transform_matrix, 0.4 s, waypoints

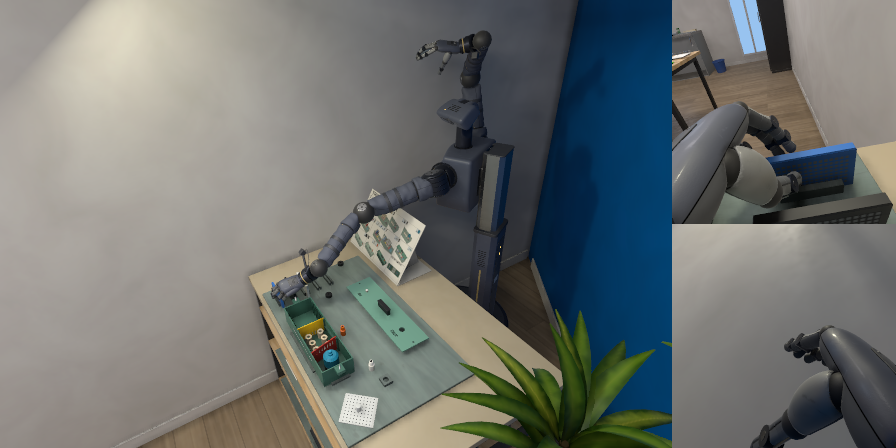R 222 9 825, 68 7 -73, 59 54 60, 96, tips 15 -12 123, 21 106 124, 4 106 125, -13 107 122, -28 104 102. L 459 867 70, 57 12 -82, -23 -93 -30, 21, tips 15 -29 124, 24 -65 126, 6 -65 126, -10 -40 66, -21 -39 59. Base. Camera -627 1666 1219, 56 -63 -53, -78 -62 -10
right matrix: -0.437 0.589 0.680 0.222 0.839 0.539 0.073 0.009 -0.324 0.603 -0.729 0.825; gripper: 0.096; thumb: 0.015 -0.012 0.123; index: 0.021 0.106 0.124; middle: 0.004 0.106 0.125; ring: -0.013 0.107 0.122; little: -0.028 0.104 0.102
left matrix: 0.792 -0.227 0.566 0.459 -0.352 -0.928 0.121 0.867 0.498 -0.295 -0.815 0.070; gripper: 0.021; thumb: 0.015 -0.029 0.124; index: 0.024 -0.065 0.126; middle: 0.006 -0.065 0.126; ring: -0.010 -0.040 0.066; little: -0.021 -0.039 0.059
base: 0.000 0.000 0.000

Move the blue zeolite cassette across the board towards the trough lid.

right matrix: -0.436 0.594 0.676 0.222 0.839 0.540 0.067 0.008 -0.325 0.596 -0.734 0.826
left matrix: 0.785 -0.239 0.572 0.459 -0.362 -0.926 0.110 0.867 0.503 -0.294 -0.813 0.070; gripper: 0.012; thumb: 0.015 -0.034 0.124; index: 0.024 -0.059 0.126; middle: 0.006 -0.059 0.126
base: 0.000 0.000 -0.001
